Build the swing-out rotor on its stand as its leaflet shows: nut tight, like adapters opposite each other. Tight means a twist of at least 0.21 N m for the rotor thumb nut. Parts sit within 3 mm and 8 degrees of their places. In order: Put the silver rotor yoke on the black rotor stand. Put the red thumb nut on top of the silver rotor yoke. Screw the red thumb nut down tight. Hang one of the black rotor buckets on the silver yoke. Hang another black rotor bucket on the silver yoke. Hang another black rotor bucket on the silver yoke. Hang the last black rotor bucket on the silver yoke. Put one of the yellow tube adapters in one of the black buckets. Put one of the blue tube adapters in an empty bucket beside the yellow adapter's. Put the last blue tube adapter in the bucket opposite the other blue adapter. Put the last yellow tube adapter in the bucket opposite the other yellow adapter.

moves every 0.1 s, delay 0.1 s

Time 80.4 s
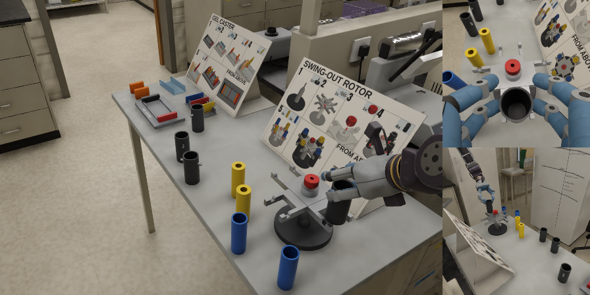C536 R559618387472569567592500539041t518471647i518528647m482526646r482473646e616489358

R500527500
R500526500m500486495r500515496
R501521500m500486496
R501515500r500514497
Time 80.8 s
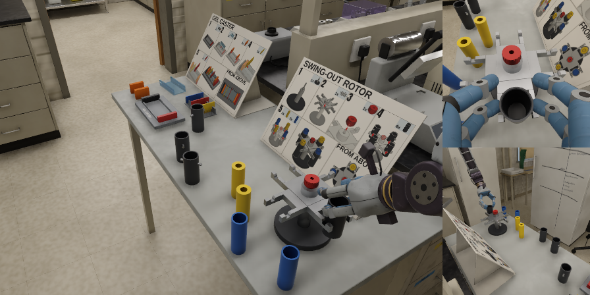C536 R559629387472568567592500539041t518471647i518528647m482526646r482473646e608496355

R501512500m500487496
R500509501
R500506501m500488497
R500504500r500513497
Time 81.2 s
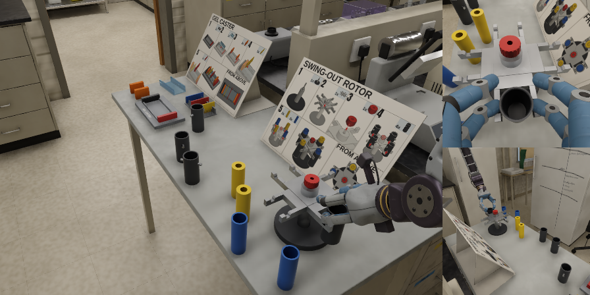C536 R559633388472568567592500539041t518471647i518528647m482526646r482472646e603500354

hold
Rm500489498
Rr500513497
Ri500501500m500490498
Rt500496500i500504500m500493498r500508498
Rt500493500i500508500m500498499r500503499
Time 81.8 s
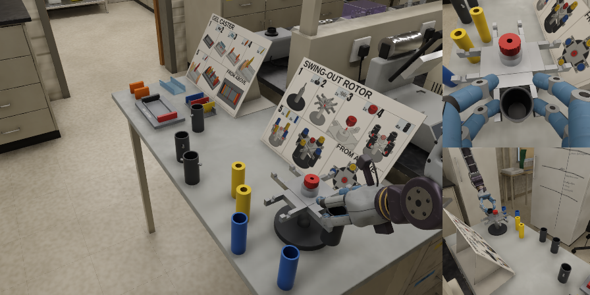C536 R559634387472569567592500539041t518471647i518528647m482527646r482473646e603501354

Rt500492500i500508500m500502499r500500499
Rm500503499r500498499
Rm500504500r500497500
Rm500506501r500495500
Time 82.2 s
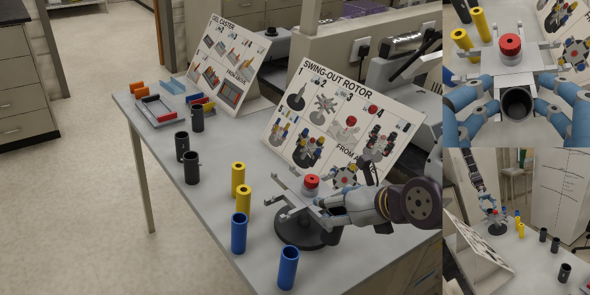C536 R559634387472569567592500539057t518463647i518536647m482529645r482471646e603501354

Rm500507501r500493501
Rr500494501
hold
R499489501499500501500t500497500i500503500m500504500r500495500
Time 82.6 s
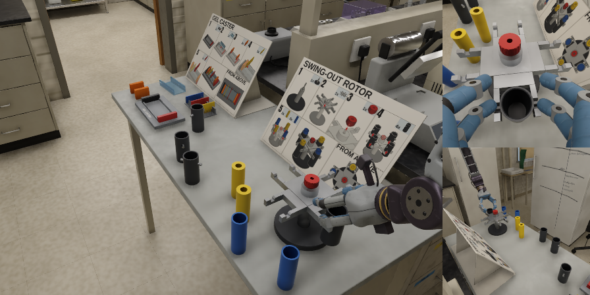C536 R559634387472569567592500539058t518463647i518537647m482536646r482465646e603501354

R498474502497499502500t500493500i500507500m500507500r500492500
R490464511494498504500t500491500i500510500m500510500r500490500
R479462521492497505500
R469468531491496504500i500504500m500504500
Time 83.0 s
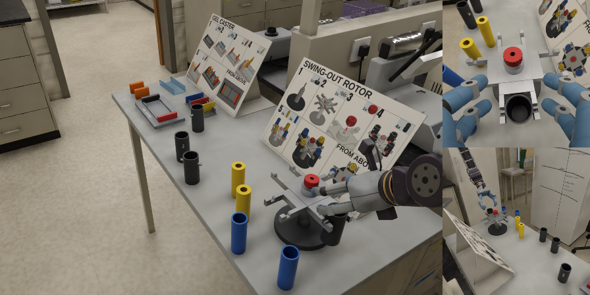C536 R557625389468571563591504541071t518456647i518543647m482543646r482457647e610493359

R463477536491495503500
R459486539492493502500
R459491540493491502500
R459495540494488501500
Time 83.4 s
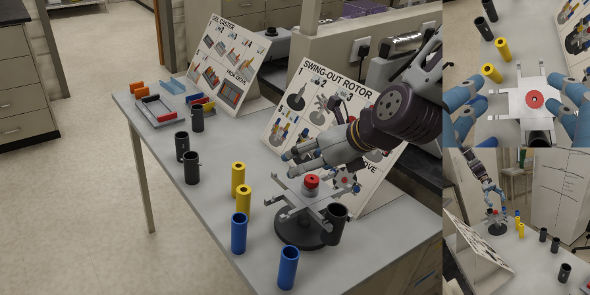C536 R542615403461576551588514546078t518453647i518547647m482547646r482453647e617487373

R459498541495486500500
R459501540496484500500
R459502540497482501500
R459504540498480501500
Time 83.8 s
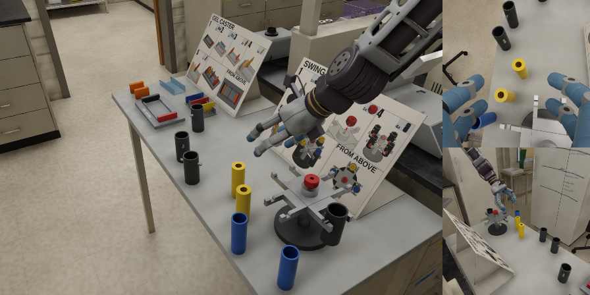C536 R525614420452580537577518561078t518453647i518547647m482547646r482453647e613490386

R458506541499479502500
R458508540500478502500
R459508538502478503500
R459508538503478504500
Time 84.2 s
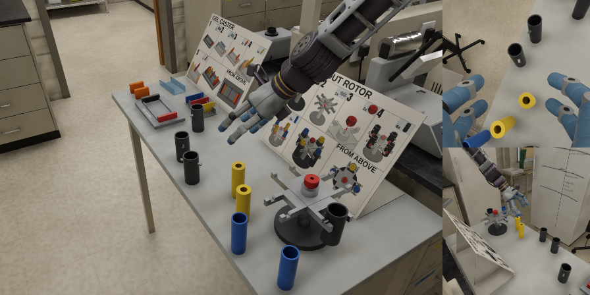C536 R508617437442579520556521580078t518453647i518547647m482547646r482453647e605499401

R457510539503477505500
R458513540505477505500
R459515539506478506500
R461516536507480507500
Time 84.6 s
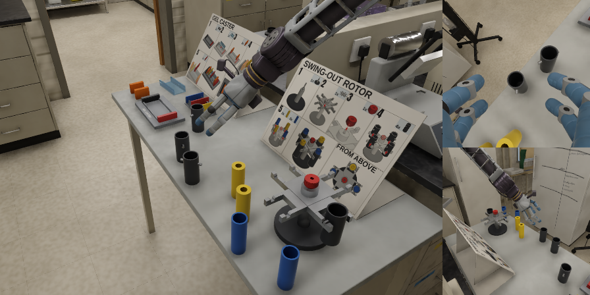C536 R491621453434575503526518595078t518453647i518547647m482547646r482453647e597515416

R463518534507481508500
R466519530508483508500
R469521528508486508500
R475522521507489507500
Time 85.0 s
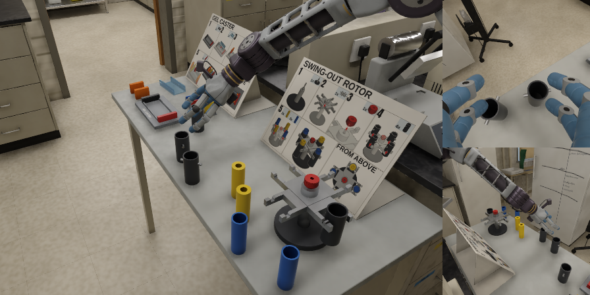C536 R475627468428569492497509600078t518453647i518547647m482547646r482453647e589537429

R482524515505491505500
R489518507503494503500
R495509503
hold
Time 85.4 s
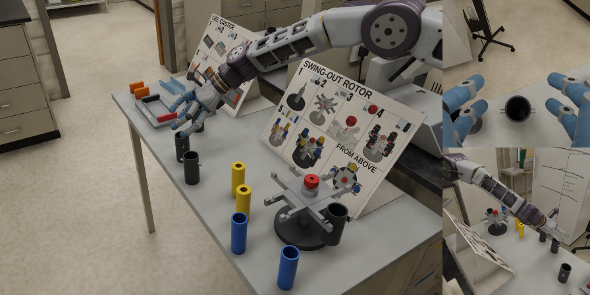C536 R468636475425565487483500599078t518453647i518547647m482547646r482453647e586556435

hold
hold
hold
R501510499t500502500i500498500m500498500r500502500
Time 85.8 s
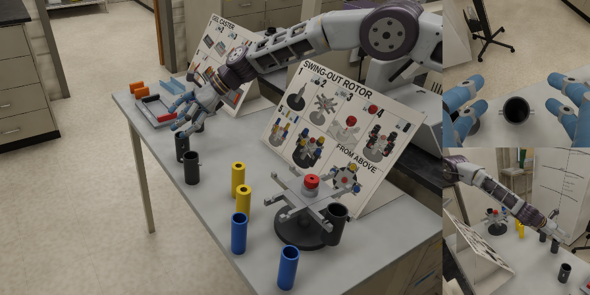C536 R467636475425564487483500599078t518453647i518547647m482547646r482453647e586557435

R501518498t500506500i500495500m500494500r500506500
R501522498t500509500i500491500m500491500r500509500
R500516500t500510500i500489500m500489500r500510500
R500512500t500511500i500489500m500489500r500511500
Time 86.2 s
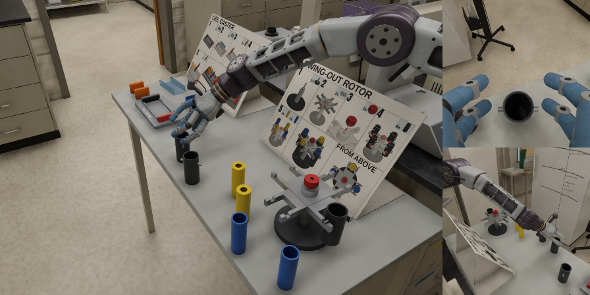C536 R468643474425564487483500599064t518460647i518541647m482540646r482460647e585560435

R500508500t500511500i500489500m500488500r500511500
Rt500511500i500489500m500488500r500512500
Rt500504499i500494499m500495499r500506499
R500500500t500510496i500484495m500485495r500516495
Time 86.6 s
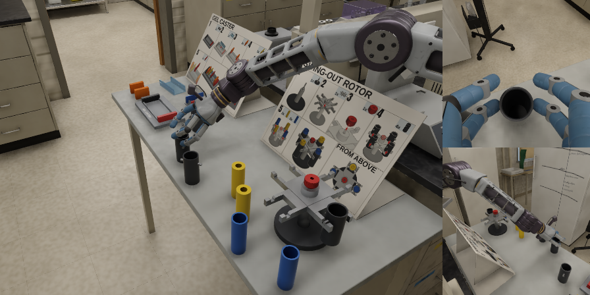C536 R468645475425564487483500599037t518474647i518527647m482528647r482471647e585563435

Rt500517493i500474489m500472489r500528489
Rt500518493i500473489m500468487r500532487
Rt500510496i500486494m500470488r500530488
R500497500t500497502i500503503m500477493r500522493
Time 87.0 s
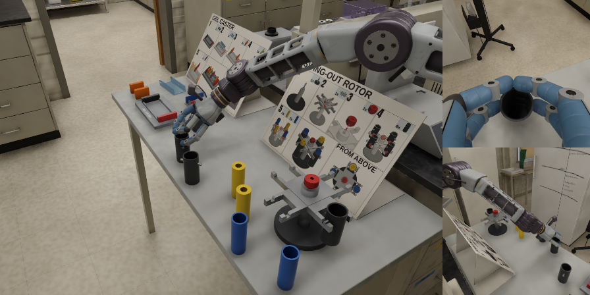C536 R468646474425564487483500599000t518491640i518503637m482527646r482473646e585563435

R501485499t500486506i500520509m500496501r500504501
R503470496500499500500t500487506m500495501r500505501
R508457490500498500500i500514505m500494500r500506500
R513453484500497500500m500492499r500508499
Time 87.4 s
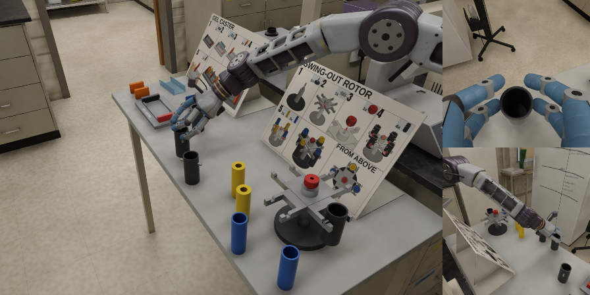C536 R469637473425564486482500598025t518478646i518520646m482528648r482472648e586558435

R519454476500496500500m500491499r500509499
R523460470500495500500m500490499r500510498
R527466464500495499500m500489498r500510498
R529472461500495499500r500511497
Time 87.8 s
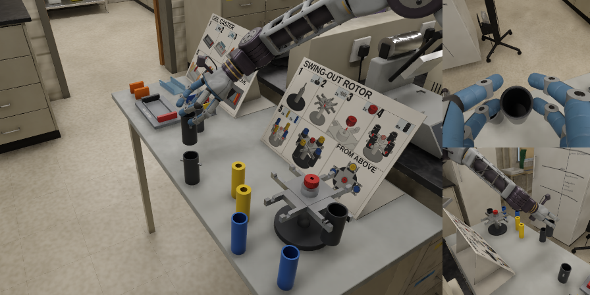C536 R477619462425564482477500597029t518477647i518523646m482528648r482473648e591535430

R531478459500494499500m500488497r500512497
R533483458500494499500m500487496
R534486457500494500500m500486496r500513496
R534489456499494500500m500486496r500514496
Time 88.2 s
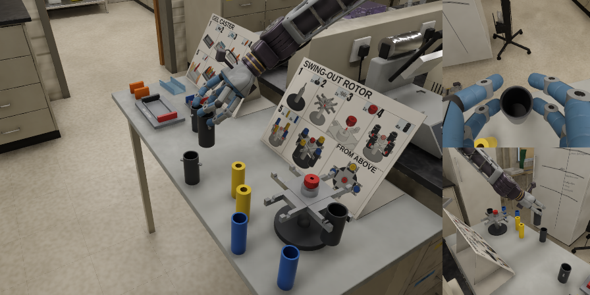C536 R490610445427564477470499595030t518477647i518523646m482527648r482473648e599515421

R534492456499494499500m500485495r500515495
R534495455500494499500r500516495
R534497455500494499500m500484495
R534499455500494499500m500483495r500517495
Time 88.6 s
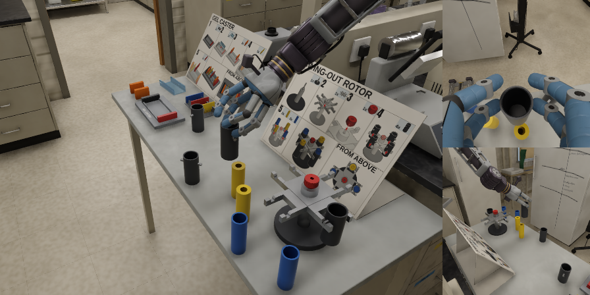C536 R505607426429564472462499593030t518477647i518523646m482527648r482473647e607502412

R534501456500494500500m500483494
R534503455499495500500m500482494r500518494
R534506457499495499500m500482494r500519494
R532508458500496499500m500481494
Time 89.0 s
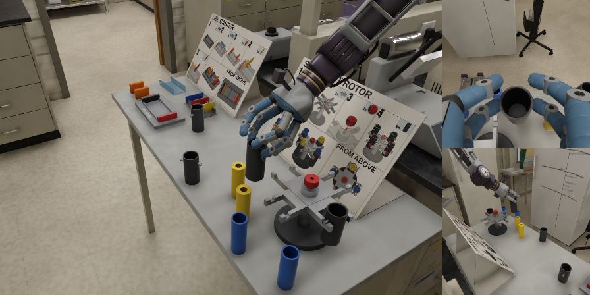C536 R519608407431564466456500590030t518477647i518523646m482527647r482473647e614494404

R526511466500497500500m500480493r500520493
R520511474500497500500r500521493
R510508487m500479493
R504502495r500522493
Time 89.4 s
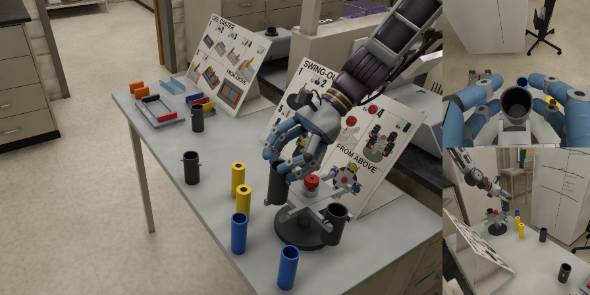C536 R529612393433565464452499588030t518477647i518523646m482527647r482473647e616491398

Rm500478493r500523492
Rm500477492
Rt500498500i500502500m500478492r500522492
R500502501499500499500t500495500i500506500m500482493r500519493
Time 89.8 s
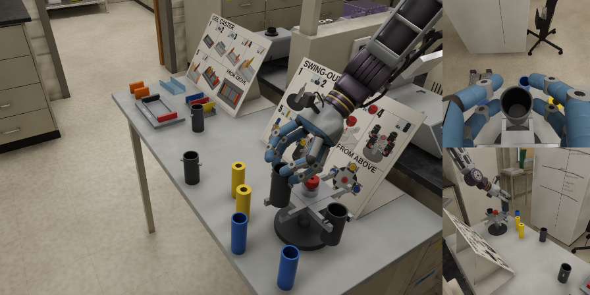C536 R529612393433565463451499587030t518477647i518523646m482527647r482473647e616491398

R501505502498500498500t500495500r500518493
R501509502m500483493r500517493
R500511501m500483494
R500515500
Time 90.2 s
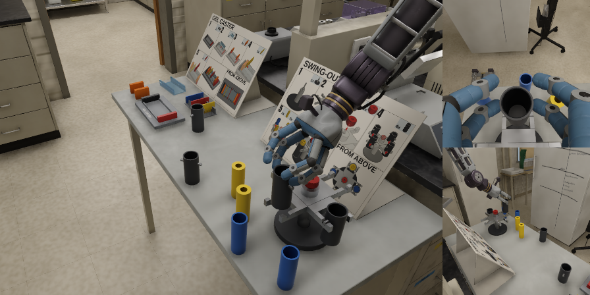C536 R530615393434565462451502587040t518472647i518528647m482527646r482473646e615492399

R500518500r500516494
R500524500m500484495r500516495
R500527500
R500525499
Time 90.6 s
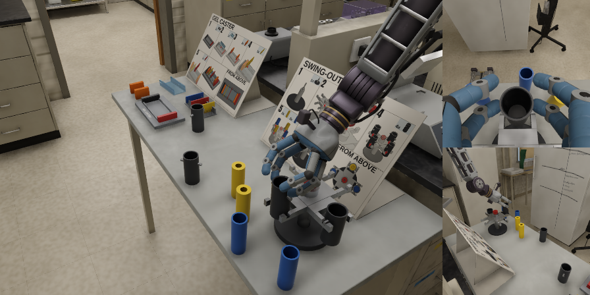C536 R530624393434565462451502587041t518471647i518529647m482527646r482473645e609497402

R500520499m500485496r500515496
R500515500
R500511500
R500509500r500514497
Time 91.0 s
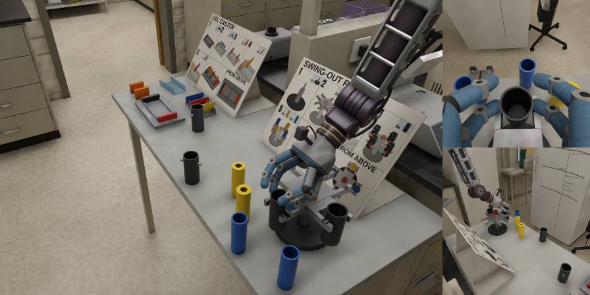C536 R529632393434565462451502587041t518471647i518529647m482527646r482473646e603503404

R500506500m500486496
R500504500m500486497
Rr500514497
Rm500487497
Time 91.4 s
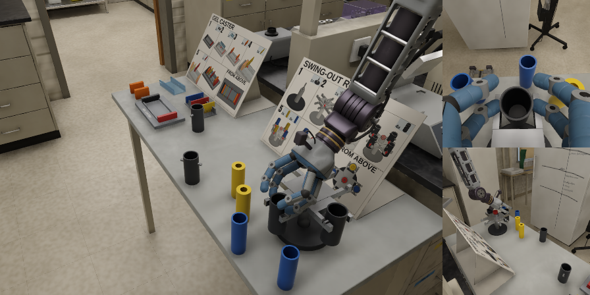C536 R529634393434565462452502587041t518471647i518529647m482527646r482473646e601505405

Rr500513497
Rm500488497
Rt500496500i500504500m500492498r500509498
Rt500493500i500507500m500497498r500504498
Rt500492500i500508500m500500499r500500499
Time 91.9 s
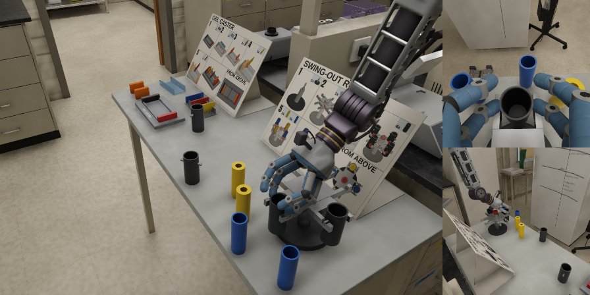C536 R529634393434565462452502587045t518469647i518530647m482527646r482473646e601505405

Ri500506500m500502499r500498499
Rm500503500r500497500
Rm500504500r500496500
Rm500506501r500493501
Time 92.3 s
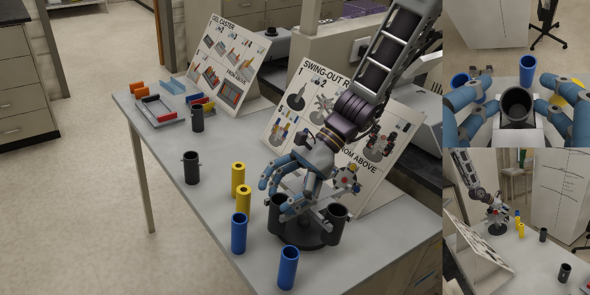C536 R529634393434565462452502587058t518463647i518537647m482530645r482470646e601505405

Rm500507501r500493501
hold
hold
hold
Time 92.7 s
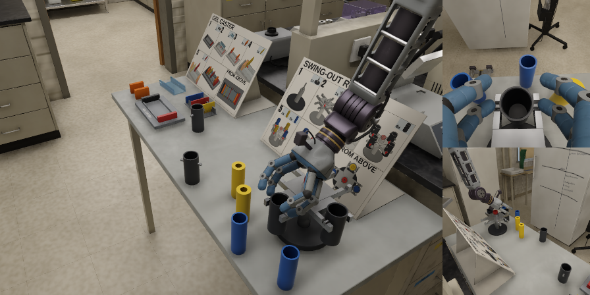C536 R529634393434565462452502587058t518463647i518537646m482537646r482463647e601505405

hold
R499486501t500498500i500502500m500502500r500497500
R496474504500502499500t500494500i500506500m500506500r500494500
R487469514501505496500t500491500i500509500m500509500r500491500
R475475525502508492500i500508500m500508500
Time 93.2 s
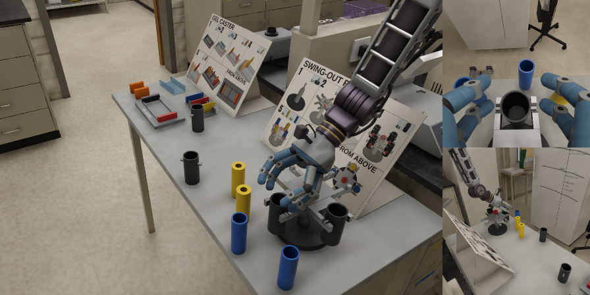C536 R529629394434565463452502588063t518460647i518539647m482539646r482460647e604501403

R467484533503512490500t500496500
R464492536505515489500r500498500
R465499535506518489500
R466501533507520491500
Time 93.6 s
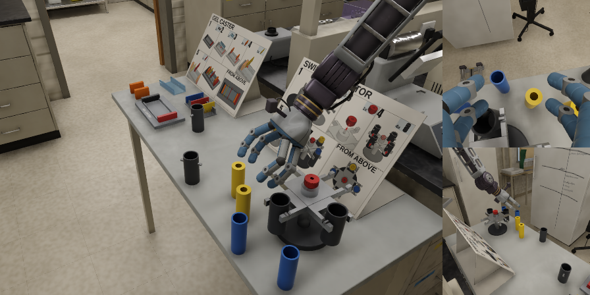C536 R517622407439575476467504594077t518453647i518547647m482547646r482454647e607498402

R469503529507520495500
R473504526507519498500
R475506525506519500500
R471509527506521504500
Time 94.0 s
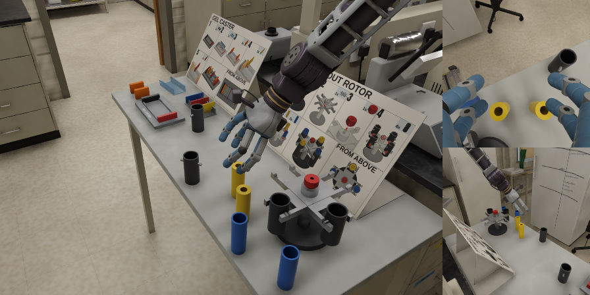C536 R504623421443582499494497600078t518453647i518547647m482547646r482453647e601503400

R471510528506522506500
R478508521504517506500
R485505514503510506500
R488505511502507506500
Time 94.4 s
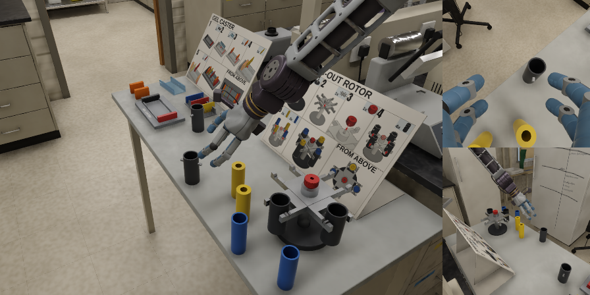C536 R493626432441578522523490597078t518453647i518547647m482547646r482453647e594510400

R488505511501507507500
R488505511501507506500
R486506514501508507500
R479513522501511511500
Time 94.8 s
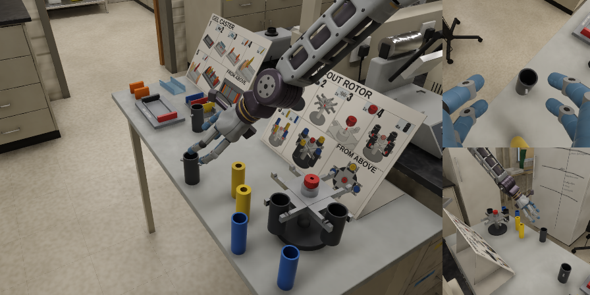C536 R488628438437572530533490594078t518453647i518547647m482547646r482453647e590515400

R474517528500512514500
R476519524499509513500
R484515517499506510500
R492509508499503506500
